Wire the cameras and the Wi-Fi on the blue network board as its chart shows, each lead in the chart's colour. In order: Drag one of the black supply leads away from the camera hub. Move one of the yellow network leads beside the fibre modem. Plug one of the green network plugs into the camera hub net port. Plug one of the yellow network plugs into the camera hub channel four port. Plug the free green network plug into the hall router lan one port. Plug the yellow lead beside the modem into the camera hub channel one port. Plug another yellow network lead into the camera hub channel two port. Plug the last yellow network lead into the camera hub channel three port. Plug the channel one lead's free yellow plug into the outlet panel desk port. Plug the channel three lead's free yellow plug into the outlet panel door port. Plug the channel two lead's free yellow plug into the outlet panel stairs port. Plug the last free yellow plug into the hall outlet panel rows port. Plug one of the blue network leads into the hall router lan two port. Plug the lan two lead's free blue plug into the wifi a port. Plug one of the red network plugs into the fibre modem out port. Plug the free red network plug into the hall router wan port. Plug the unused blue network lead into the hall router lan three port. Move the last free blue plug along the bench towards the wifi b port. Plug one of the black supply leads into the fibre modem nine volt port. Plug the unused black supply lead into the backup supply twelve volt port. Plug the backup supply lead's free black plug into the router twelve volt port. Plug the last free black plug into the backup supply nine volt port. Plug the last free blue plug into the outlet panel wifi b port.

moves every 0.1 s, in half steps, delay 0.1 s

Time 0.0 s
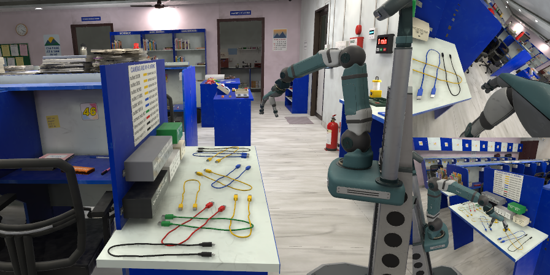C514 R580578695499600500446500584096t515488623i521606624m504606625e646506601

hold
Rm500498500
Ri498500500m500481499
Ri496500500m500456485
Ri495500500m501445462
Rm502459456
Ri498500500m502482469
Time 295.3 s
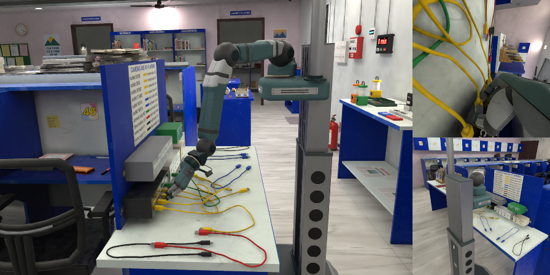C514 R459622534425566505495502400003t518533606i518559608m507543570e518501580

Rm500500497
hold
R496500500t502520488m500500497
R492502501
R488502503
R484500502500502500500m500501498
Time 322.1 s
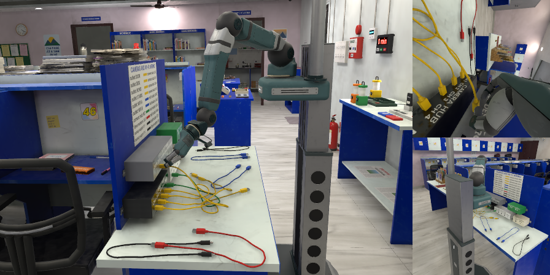C514 R460592537423564504497503400011t518528606i517566608m506544574e521473584

R550462497500494500500
R544468495500494500500
R532480497500496500500
R518488498
R508496499500498500500
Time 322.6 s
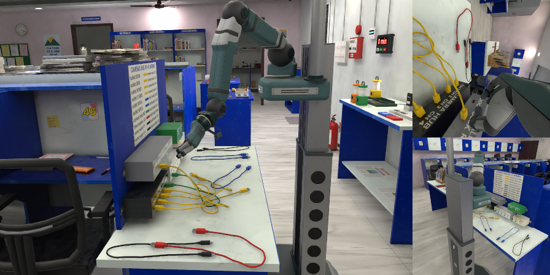C514 R470584536423564500501502400011t518528606i517566608m506544574e527463583

R502498500
hold
hold
R504506520500504496500t499495500i499504500
R510514541497510490500
R518524575494520483500
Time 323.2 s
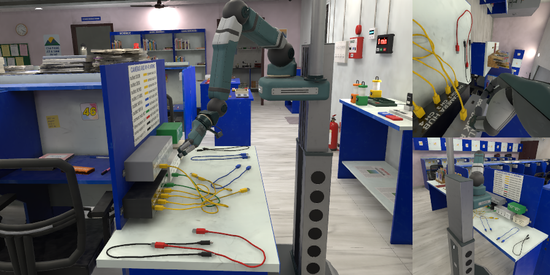C514 R471584537423564501501503400013t518527606i517566608m506544574e527463584

R527534602492528477500
R531540621491534473500
R534542629491538473500
R532544633491542473500
R532544633489544473500
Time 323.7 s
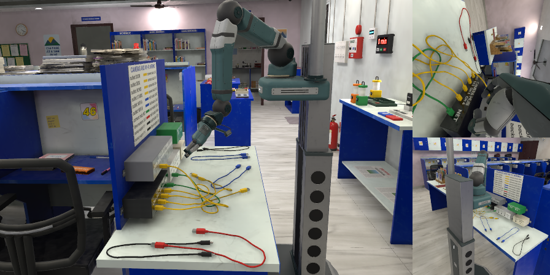C514 R480595566442580514473497404018t517524606i517570608m506544574e519463592

R530548630489546473500
R528556618489546475500
R520572592490542477500
R513584565490536479500
R506576536492526483500
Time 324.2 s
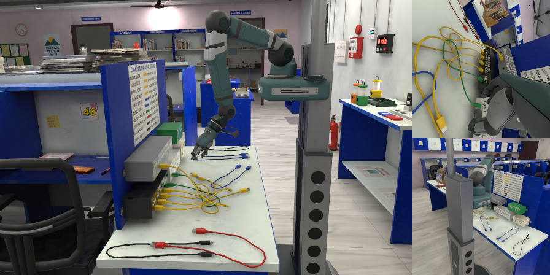C514 R488608593467592522440498420018t517524606i517570608m506544574e510471602

R504556516495516488500
R501530506
hold
hold
hold
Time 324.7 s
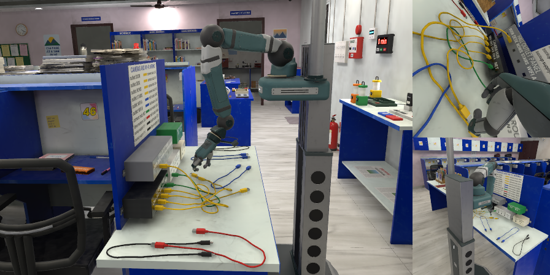C514 R489621597478595522430500428018t517524606i517570608m506544574e505482604

hold
R500510504500502500500t500501500i500498499
R503522510t500505499i501495498m500500498
R503534512500502500500t500502500i500498499m499500500
R503540510500502500500t501506499i501495499m500500498
R503542506t500499500i500500501m500500501
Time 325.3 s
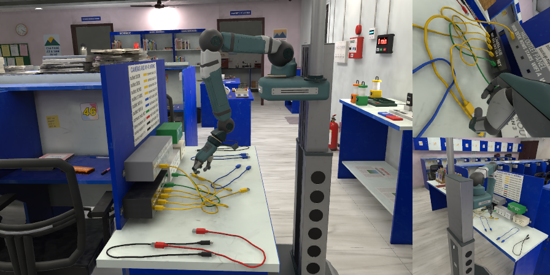C514 R489627599478595522429500429013t517527606i518566607m506544573e504489605

R502538504t500503499i500496499m500500499
R500530502t500498501i499503501m500500502
R500520500
R500510500
hold
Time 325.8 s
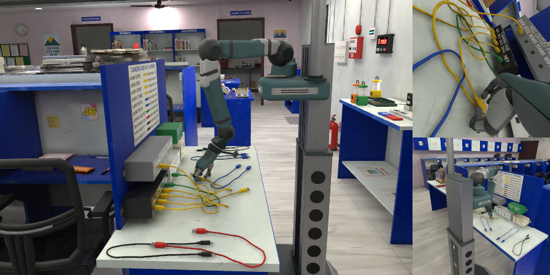C514 R490634600478595522429500430014t517527606i517567608m506544574e503496605

hold
R500500500
Rt500505500i500495500
hold
Ri500495500
Ri500495500
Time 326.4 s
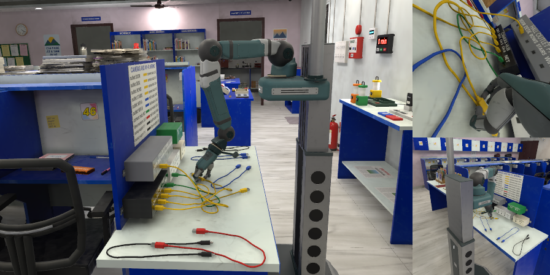C514 R489634600478595522429500429008t517531606i518563608m506544574e503496604

Rt500501500i500495500
Rt500502500i500500499
Rt500503499i500501499
Rt500504499
Rt500504500
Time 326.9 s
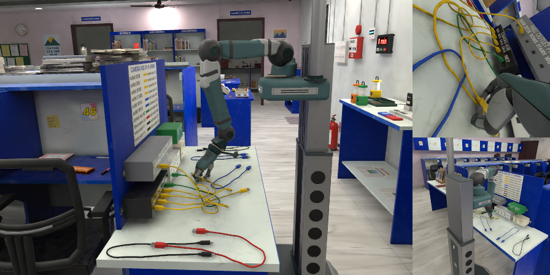C514 R489634600478595522429500430006t517533607i518563608m506544574e503496605

Rt500504500
hold
Ri500499500
Rt500498499
Rt500500498i500497499m500500499
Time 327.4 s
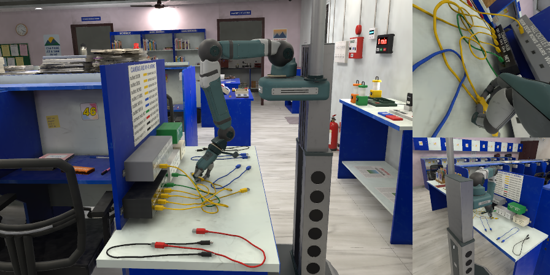C514 R489634600478595522429500429005t518534607i518564608m506544574e503496604

Rt501501498i501496498m500500497
hold
Rt500503499m500500497
Rm500500497
Rm500500497
